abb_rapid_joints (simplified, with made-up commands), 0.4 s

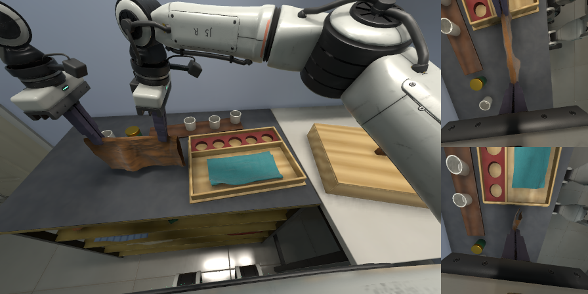R joints 106 -7 -94 63 -70 83 -19, 475 131 175, 2 17 -99, -100 3 -1, 2. L joints 106 55 -93 94 99 -99 -53, 480 313 174, 1 0 -100, -100 3 -1, 2. Torso joints 283. Base. Camera 148 -7 471, 67 -6 -74, -9 -100 0
T_ROB_R: MoveAbsJ [106.3,-6.5,-94.0,62.5,-70.5,82.8,-19.4], v10, fine, tool0;
T_ROB_R: g_MoveTo 2.1;
T_ROB_L: MoveAbsJ [106.0,55.3,-93.1,94.0,99.3,-98.8,-52.7], v10, fine, tool0;
T_ROB_L: g_MoveTo 2.1;
Set_torso [283.1];
Set_base [0.0,0.0,0.0];

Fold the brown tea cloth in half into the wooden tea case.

T_ROB_R: MoveAbsJ [109.5,9.2,-94.6,77.3,-73.9,82.8,-22.1], v300, fine, tool0;
T_ROB_R: g_MoveTo 3.1;
T_ROB_L: MoveAbsJ [107.6,43.5,-91.8,94.9,98.6,-95.3,-38.3], v300, fine, tool0;
T_ROB_L: g_MoveTo 3.0;
Set_torso [284.2];
